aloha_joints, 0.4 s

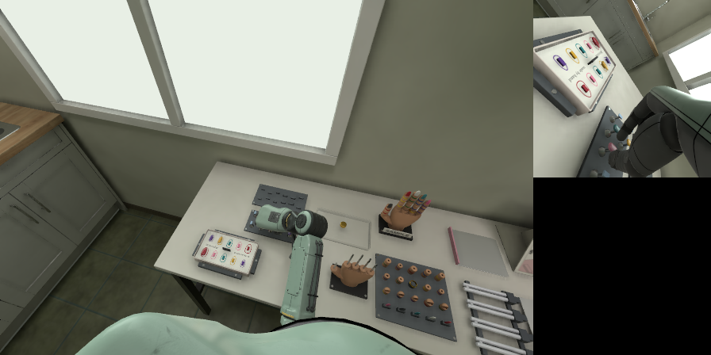R joints -28 3 107 39 -83 -84, 441 343 56, 32 22 -92, -35 93 10, 8, tips 19 37 149, 21 75 150, 8 53 89, -13 48 80. Torso joints 669. Base. Head 41 49. Camera 89 52 847, 50 44 -75, 66 -75 0
[-0.489, 0.053, 1.873, 0.683, -1.441, -1.472, 0.07, 0.019, 0.037, 0.149, 0.021, 0.075, 0.150, 0.008, 0.053, 0.089, -0.013, 0.048, 0.080, 0.669, 0.000, 0.000, 0.000, 0.719, 0.848]

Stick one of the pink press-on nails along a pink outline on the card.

[-0.489, 0.046, 1.843, 0.686, -1.412, -1.496, 0.07, 0.019, 0.038, 0.149, 0.020, 0.075, 0.150, 0.008, 0.053, 0.089, -0.013, 0.048, 0.080, 0.669, 0.000, 0.000, 0.000, 0.717, 0.849]
